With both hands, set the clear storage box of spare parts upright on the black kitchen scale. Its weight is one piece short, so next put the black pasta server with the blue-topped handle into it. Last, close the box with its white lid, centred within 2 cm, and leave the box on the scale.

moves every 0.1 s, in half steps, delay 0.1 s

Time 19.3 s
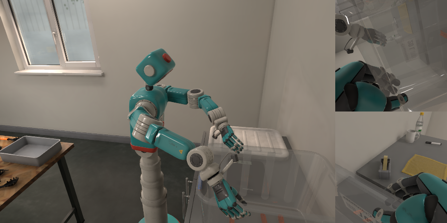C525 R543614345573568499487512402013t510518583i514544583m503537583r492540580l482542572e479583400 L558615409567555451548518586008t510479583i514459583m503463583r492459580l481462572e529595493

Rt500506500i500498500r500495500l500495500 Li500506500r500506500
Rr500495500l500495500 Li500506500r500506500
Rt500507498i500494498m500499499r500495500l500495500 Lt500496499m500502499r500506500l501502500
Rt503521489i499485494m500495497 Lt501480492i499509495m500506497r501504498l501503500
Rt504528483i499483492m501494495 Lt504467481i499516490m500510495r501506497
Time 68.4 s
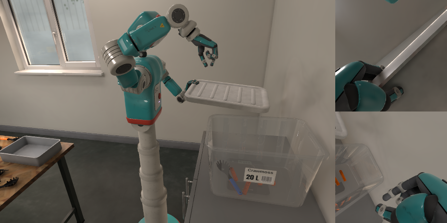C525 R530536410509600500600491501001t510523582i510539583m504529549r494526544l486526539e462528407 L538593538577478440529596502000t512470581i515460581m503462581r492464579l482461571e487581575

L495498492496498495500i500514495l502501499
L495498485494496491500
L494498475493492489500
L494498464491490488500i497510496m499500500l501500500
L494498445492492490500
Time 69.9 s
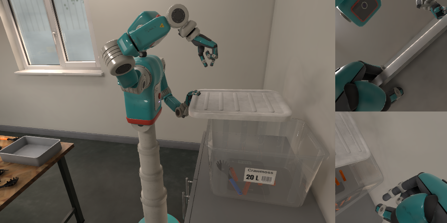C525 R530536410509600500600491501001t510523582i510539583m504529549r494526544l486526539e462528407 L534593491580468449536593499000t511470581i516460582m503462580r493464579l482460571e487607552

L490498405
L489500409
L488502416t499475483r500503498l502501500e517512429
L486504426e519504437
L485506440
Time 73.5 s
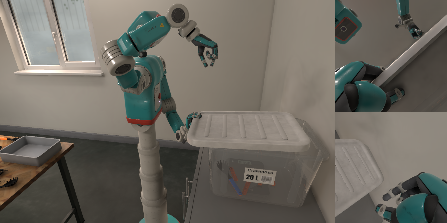C525 R530536409509600500600491501001t510523582i510539583m504529549r494526544l486526539e462528407 L530606456576462448540591492002t512472581i515458582m503462580r492464578l482460571e493612516

Lt499517501i500486501m500486502r500489501l500489501
Lt498532500i500478501m500479503r500478502l499478498
Lt498531498i499483500r500480502l499482499
Lt499516499m499488500r500484501l500489498
Lt499503500l501497499
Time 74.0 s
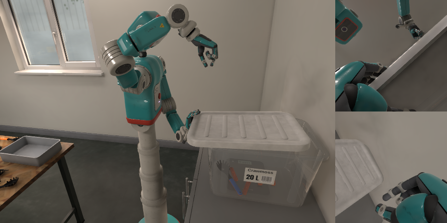C525 R530536409509600500600491501001t510523582i510539583m504529549r494526544l486526539e462528407 L530606456576461448541591492053t510502582i515438583m503441583r492442580l481438571e494612516

Lt501497501
Lt500498500m500499500
Lt500499500
hold
hold
L488498504t500501500i500499500m500499500r500499500l500499500
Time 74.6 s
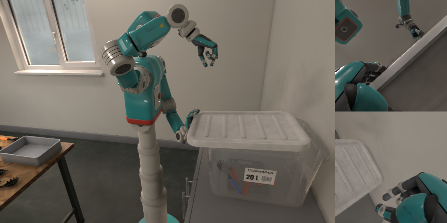C525 R530536409509600500600491501001t510523582i510539583m504529549r494526544l486526539e462528407 L530606456576461448541591492054t510502582i514437582m503437582r492437580l482437570e494612516

L477498507t500503500i500497500m500496500r500496500l500497499
L463500510
L451500515t500504499i500497500m500495500r500495500l500496498
L444498515i500497500
L445494514t500502500
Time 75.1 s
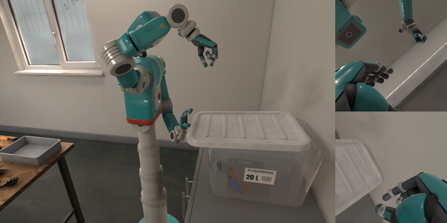C525 R530536409509600500600491501001t510523582i510539583m504529549r494526544l486526539e462528407 L522606458576461448541591492062t510505582i514433582m503433583r492432580l482433569e489614519

L464494509e497502517
L485498505e524498510
Le535496505
L495494501t500501500i499499500m500499500r500499500e526496504
L477480500e506498509
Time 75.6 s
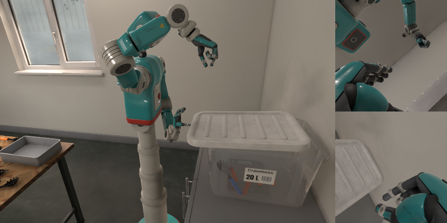C525 R530536409509600500600491501001t510523582i510539583m504529549r494526544l486526539e462528407 L516606460576461448541591492063t510507582i514431582m503431583r492431580l482432568e490614523

L466468498
L471468499
L482476499
hold
hold
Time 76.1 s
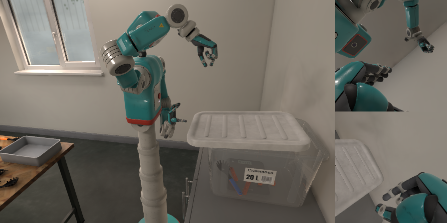C525 R529536409509600500600491501001t510523582i510539583m504529549r494526544l486526539e462528407 L510599459576461448541591492063t510508581i513431582m503431583r492430580l482432568e489614526

L499498502
hold
hold
hold
L509500501
L522502499
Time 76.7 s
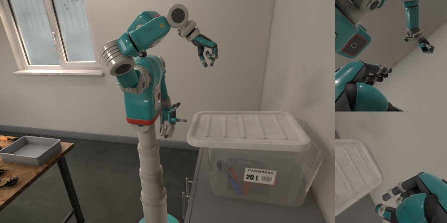C525 R530536409509600500600491501001t510523582i510539583m504529549r494526544l486526539e462528407 L510599458576461448541591492063t510508581i513431582m503431583r492430580l482432568e489614526

L528502496
L532500494
L531500491
L530500490
L529498492
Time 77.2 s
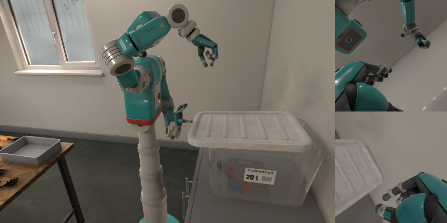C525 R530536409509600500600491501001t510523582i510539583m504529549r494526544l486526539e462528407 L518600456576461448541591492063t510508581i513431582m503431583r492430580l482432568e492613523

L529498492
L528500489
L528500489
L524498491
L519498493
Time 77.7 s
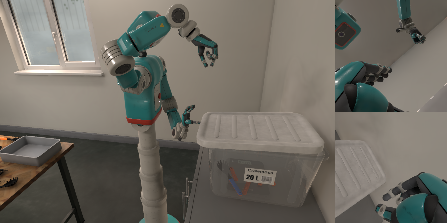C525 R530536409509600500600491501001t510523582i510539583m504529549r494526544l486526539e462528407 L526600452576461448541591492063t510508581i513431582m503431583r492430580l482432568e496612518

L516498493
L515498495
L511496497
L508492498
L504490500t501500500
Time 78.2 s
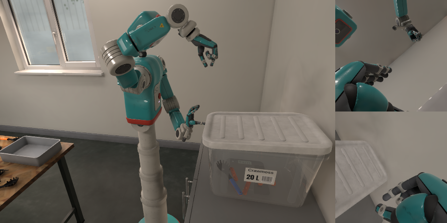C525 R530536409509600500600491501001t510523582i510539583m504529549r494526544l486526539e462528407 L530599450576461448541591492063t510508581i513431582m503431583r492430580l482432568e499611514

L503490502
L503492502
L502494501
L498496503
L492496505t499499500
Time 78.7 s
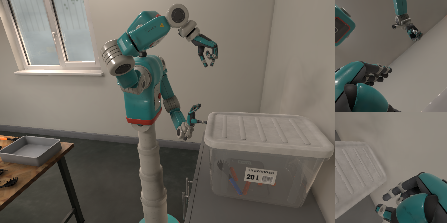C525 R530536410509600500600491501001t510523582i510539583m504529549r494526544l486526539e462528407 L531598450576461448541591492063t511509581i513431582m503431583r492430580l482432568e499610514

L477498507
L463498510
L461498514e488506516
L468498511e493504512
L481498507
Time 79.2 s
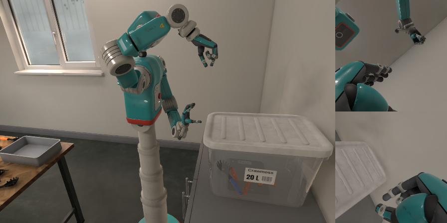C525 R530536409509600500600491501001t510523582i510539583m504529549r494526544l486526539e462528407 L525598452576461448541591492063t510507581i513431582m503431583r492430580l482432568e497612517

hold
hold
hold
hold
R496500500
R493502489501506498500
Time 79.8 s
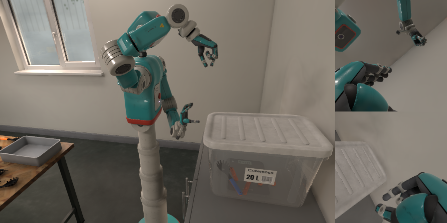C525 R530536409509600500600491501001t510523582i510539583m504529549r494526544l486526539e462528407 L523598452576461448541591492063t510507581i513431582m503431583r492430580l482432568e496612518

R486510466502516497500
R478520440502526497500
R471534420505536496500e474534482
R465550407508542495500e469546479
R465570404509546496500e471560475
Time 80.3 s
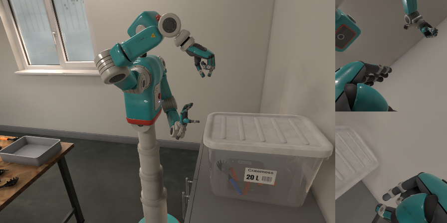C525 R525542394512599501597488479001t510523582i510539583m504529549r494526544l486526539e458533404 L523598452576461448541591492063t510507581i513431582m503431583r492430580l482432568e496612518

R471592412511544497500e478576475
R486612431513538498500e490584478
R509622459513530498500e508594479
R536624491508520498500e527596486
R563614524504510498500e548590494
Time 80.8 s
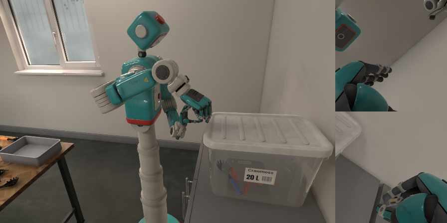C525 R522569376516598507584491447001t510523582i510539583m504529549r494526544l486526539e453554398 L523598452576461448541591492063t510507581i513431582m503431583r492430580l482432568e496612519

R587594557498498496500e566578503
R604564586491488492500e583564510
R610538608487482487500e589548519
R605512620480476483500e588532525
R594490622477474479500e586514528
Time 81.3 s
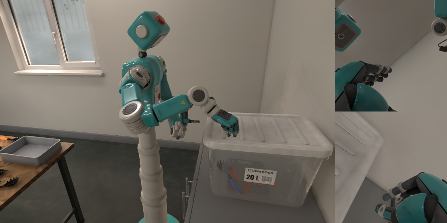C525 R548588395522597503587482454001t510523582i510539583m504529549r494526544l486526539e471572399 L523598452576461448541591492063t510507581i513431582m503431583r492430580l482432568e496612519

R577476617477474479500e576504529
R558472605479478480500e561498527
R540474585483482482500e547494523
R524480561489486487500e532492517
R512488535495492492500
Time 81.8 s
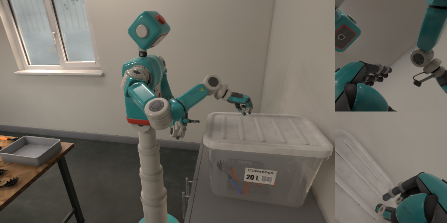C525 R567583420539592491589460477001t510523582i510539583m504529549r494526544l486526539e489573406 L523598452576461448541591492063t510507581i513431582m503431583r492430580l482432568e496612518

hold
R498498503
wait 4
R498498503
R497498505
R497498505498500499500
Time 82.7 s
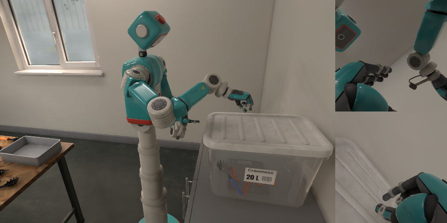C525 R568582423541591491588458479001t510523582i510539583m504529549r494526544l486526539e491573407 L523598452576461448541591492063t510507581i513431582m503431583r492430580l482432568e496612518

hold
hold
R509508505
R521520508
R537536513
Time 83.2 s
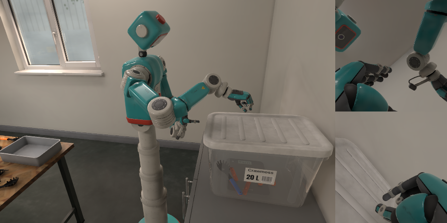C525 R569582423541591490588458480001t510523582i510539583m504529549r494526544l486526539e491573408 L523598452576461448541591492063t510507581i513431582m503431583r492430580l482432568e496612518

R547548515
R544554513
R530554509
R516546505
R505536503
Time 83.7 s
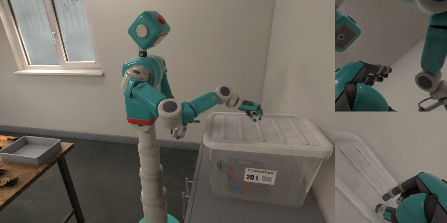C525 R579595425541591490588458480001t510523582i510539583m504529549r494526544l486526539e498578415 L523598452576461448541591492063t510507581i513431582m503431583r492430580l482432568e496612518

R499526502
R496520502
R496518502
R498522503
R501524503t499494502
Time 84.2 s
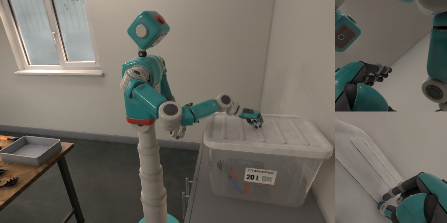C525 R580602425542590491588457480000t510528580i510539583m504529549r494526544l486526539e498581416 L523597452576461448541591492063t510507581i513431582m503431583r492430580l482432568e496612518

R502526501t499490504
R502522501t499486505
R501516503t499484505
Rt499480505
Rt499477506
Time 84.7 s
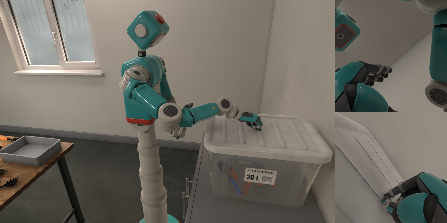C525 R580605426542590491588457480000t510534578i510540583m504529549r494526544l486526539e498583417 L523597452576461448541591492063t510507581i513431582m503431583r492430580l482432568e496612518

Rt499475506
Rt499472506
R500512500t500470505
R500514500t500468505
R500520500t500466504
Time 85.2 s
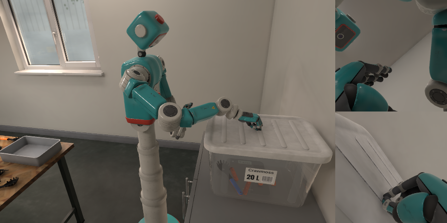C525 R580605426542590491588457480000t510533579i510540583m504529549r494526544l486526539e498583417 L523597452576461448541591492063t510507581i513431582m503431583r492430580l482432568e496612518

R499522502t500465504
R502522501500500504500t501464504
R502520501
Rt501463504
Rt502463504
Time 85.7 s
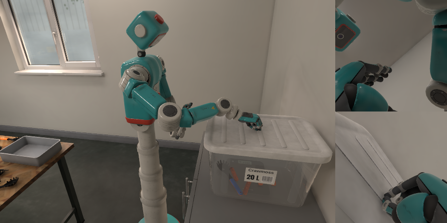C525 R580605426542590491588457480000t510533578i510540583m504529549r494526544l486526539e498583417 L523597452576461448541591492063t510507581i513431582m503431583r492430580l482432568e496612518

R502518501t501465505i500497499 L501500503
R501512503t500475506i500498499 L500500507
R499502502t500481505i500502500 L500500516
R499482502t499486504i499505500 L499500529
R493462503t499483504i500508500 L493498543
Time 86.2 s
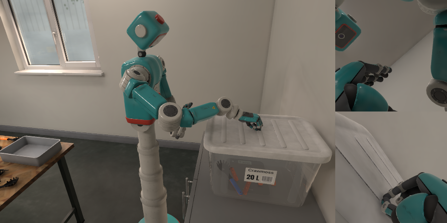C525 R580605425542590491588457480000t511531578i510539582m504529549r494526544l486526539e498583417 L523598454576461448541591492063t510507581i513431582m503431583r492430580l482432568e496612520

R474450501t499484502i500507500e489476475 L489498549
R453448497t500492501i500506500 L488498554
R432454492t500494500i500506500 L491498550
R417460490i500505500 L494498545
R411466488t500495500i500506500 L495500535
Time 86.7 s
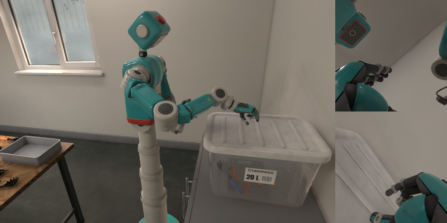C525 R572594424541591490588458480017t510511582i510548583m504529549r494526544l486526539e493578410 L522597465576461448541591492063t510507581i513431582m503431583r492430580l482432568e494612532

R409468487i500505500 L497500524
R408466489t500494500i500507500 L499500513
R408466489 L499500506
R413468489t500493500i500506500
R419472491i500505500
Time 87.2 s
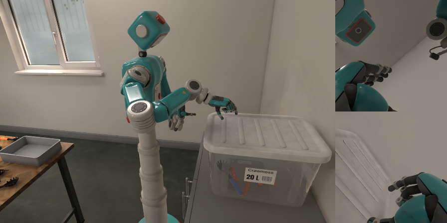C525 R549585421541591490588458480028t510505582i510558583m504529549r494526544l486526539e473572400 L522598470576461448541591492063t510507581i513431582m503431583r492430580l482432568e494612537

R438478495t500495500i500504500
R459486498
R479492499t500499500
hold
R498498503
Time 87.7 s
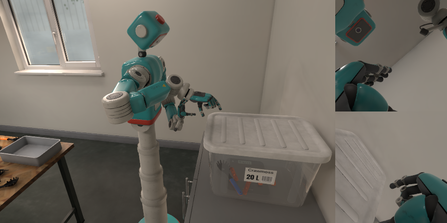C525 R535580419541591490588458480037t510498582i510563583m504529549r494526544l486526539e459562397 L522598471576461448541591492063t510507581i513431582m503431583r492430580l482432568e494612536

hold
hold
hold
hold
hold
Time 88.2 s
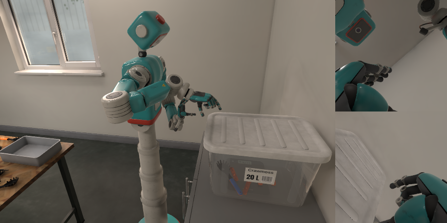C525 R534580419541591491589458480037t510499582i510563583m504529549r494526544l486526539e459562397 L522598470576461448541591492063t510507581i513431582m503431583r492430580l482432568e494612536

hold
hold
hold
hold
hold
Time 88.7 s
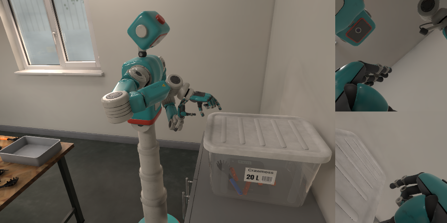C525 R535580419541591491589458480037t510499582i510563583m504529549r494526544l486526539e459562397 L522598470576461448541591492063t510507581i513431582m503431583r492430580l482432568e494612536

done
